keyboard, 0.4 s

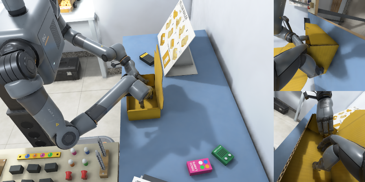R -34 913 787, 1 100 0, 22 -1 98, 49, tips 17 14 123, 27 80 125, 6 80 124, -16 80 121. L -35 895 918, 71 70 4, -7 1 100, 22, tips 15 -29 122, 25 -67 124, 6 -67 123, -14 -67 121. Base. Camera 932, -6 72 69, 100 8 0

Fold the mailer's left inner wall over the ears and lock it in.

R> x1 thumb 1 -1 1 L> d2 f6 w4 l2 x21 thumb 1 -7 -2 index -1 5 -1 middle 0 3 0 ring 0 3 0
